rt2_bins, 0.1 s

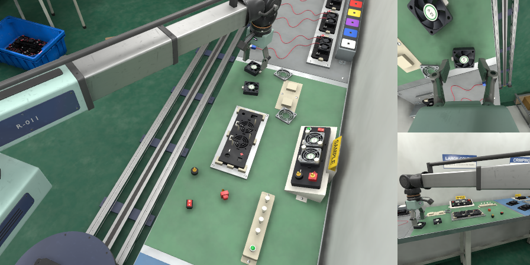R 825 -459 40, 0 0 -100, 31 95 0, 62. Base. Camera -75 -612 796, 56 23 -79, 37 -93 0

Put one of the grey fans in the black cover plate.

0 128 128 125 128 128 128 90 128 128 128
